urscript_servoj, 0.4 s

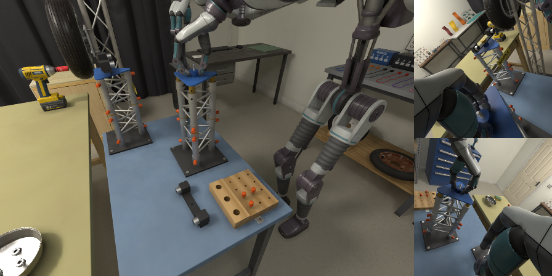R joints 32 68 -7 117 87 -76 -15, 561 -381 1134, 0 0 -100, 70 71 0, 11, tips 22 36 153, 23 81 155, 8 54 92. L joints 106 28 -101 117 53 -68 75, 605 -98 1084, 0 1 -100, -91 41 0, 22, tips 22 -34 153, 35 -76 155, 10 -76 154. Torso joints 546. Base. Camera 797 528 1283, -29 -75 -60, -93 36 -1
servoj([0.5628, 1.1909, -0.1224, 2.0440, 1.5207, -1.3219, -0.2604]) # right
rq_move(231) # right
set_thumb([0.022, 0.036, 0.153]) # right
set_index([0.023, 0.081, 0.155]) # right
set_middle([0.008, 0.054, 0.092]) # right
servoj([1.8456, 0.4813, -1.7556, 2.0354, 0.9219, -1.1854, 1.3059]) # left
rq_move(208) # left
set_thumb([0.022, -0.034, 0.153]) # left
set_index([0.035, -0.076, 0.155]) # left
set_middle([0.010, -0.076, 0.154]) # left
set_torso([0.546])
set_base([0.000, 0.000, 0.0000])

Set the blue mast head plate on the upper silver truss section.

rq_move(230) # right
set_thumb([0.022, 0.035, 0.153]) # right
set_index([0.023, 0.080, 0.155]) # right
set_middle([0.008, 0.054, 0.093]) # right
servoj([1.8400, 0.4811, -1.7575, 2.0352, 0.9140, -1.1841, 1.3089]) # left
rq_move(240) # left
set_thumb([0.025, -0.062, 0.144]) # left
set_index([0.032, -0.062, 0.150]) # left
set_middle([0.008, -0.063, 0.148]) # left
